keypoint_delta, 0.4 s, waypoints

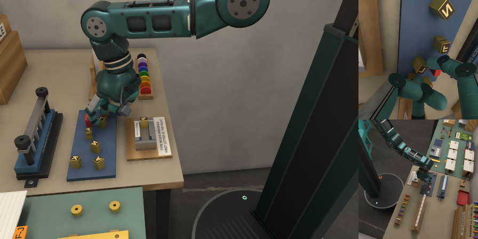R -159 444 552, -36 93 8, -91 -37 19, 34, tips 0 29 106, 20 12 152, -20 12 153. Base. Camera 487, 4 62 78, 100 -6 0

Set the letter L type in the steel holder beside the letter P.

R500507500496499501504502499t500500499i500500500m500500500 B500500500
